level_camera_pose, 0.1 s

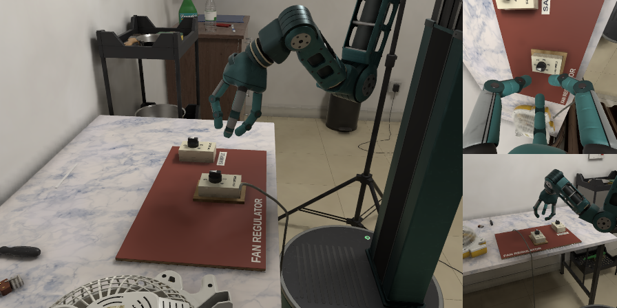R -1 321 727, -29 94 -15, 81 16 -56, 35, tips 0 -25 152, 22 13 153, -23 13 153. Camera 1186, 1 47 88, 100 -1 0
R500580432471594485581516444035t500500500i500500500m500500500

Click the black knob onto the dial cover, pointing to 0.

R500579432470594484581517445034
